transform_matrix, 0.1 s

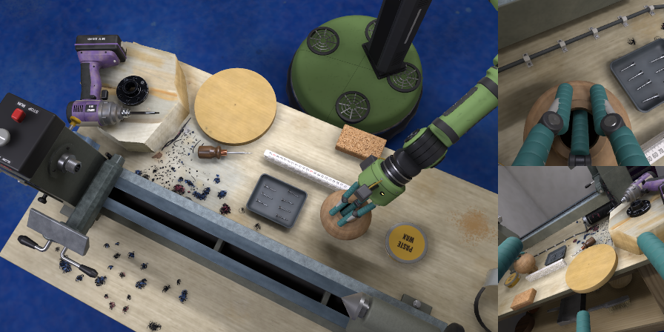R 455 -24 1123, 62 78 -7, 78 -63 -1, 102. L 444 669 975, 76 20 -62, 52 -76 39, 19. Camera 637 826 1991, -4 -31 -95, -95 32 -6
right matrix: 0.054 0.779 0.625 0.455 0.046 -0.627 0.778 -0.024 0.997 -0.013 -0.070 1.123; gripper: 0.102
left matrix: 0.394 0.524 0.755 0.444 0.623 -0.756 0.201 0.669 0.676 0.391 -0.624 0.975; gripper: 0.019

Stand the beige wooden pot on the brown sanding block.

left matrix: 0.375 0.510 0.774 0.443 0.618 -0.760 0.201 0.669 0.691 0.403 -0.601 0.975; gripper: 0.000
